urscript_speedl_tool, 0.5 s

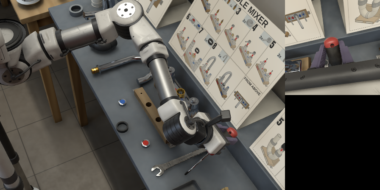R 246 967 648, 69 64 34, 44 0 -90, 33. Base. Camera 1108, 0 77 64, 100 0 0

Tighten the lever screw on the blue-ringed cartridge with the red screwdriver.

speedl(in_tool([0.040, -0.003, -0.099, 0.01, 1.23, -0.01]), a=5)
rq_move(254)
set_base([0.000, 0.000, 0.000])
